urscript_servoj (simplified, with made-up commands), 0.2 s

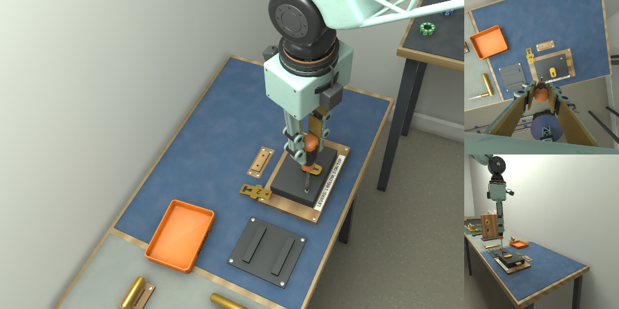R joints 10 40 84 0 55 -168, 890 -159 222, 1 0 -100, -39 -92 0, 32. Torso joints 146. Camera 683 345 990, 35 -46 -82, -88 -45 -13
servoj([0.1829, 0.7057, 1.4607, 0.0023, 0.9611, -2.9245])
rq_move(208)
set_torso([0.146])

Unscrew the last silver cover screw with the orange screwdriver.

servoj([0.1821, 0.7009, 1.4561, -0.0003, 0.9703, -2.7739])
rq_move(253)
